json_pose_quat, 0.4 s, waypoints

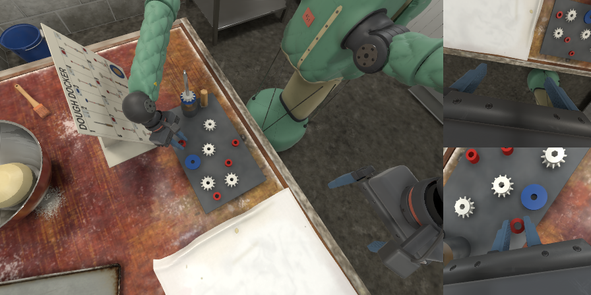R 825 216 64, -37 33 -87, 66 75 0, 26. L 604 605 379, 0 0 -100, 0 -100 0, 110. Camera 858 502 737, -22 -29 -93, -90 43 8
{"right": {"position": [0.825, 0.216, 0.064], "rotation": [0.241, -0.342, -0.904, -0.092], "gripper": 0.026}, "left": {"position": [0.604, 0.605, 0.379], "rotation": [0.001, 1.000, 0.000, -0.001], "gripper": 0.110}}

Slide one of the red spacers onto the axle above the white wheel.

{"right": {"position": [0.789, 0.148, 0.207], "rotation": [0.234, -0.412, -0.874, -0.110], "gripper": 0.019}, "left": {"position": [0.604, 0.605, 0.380]}}
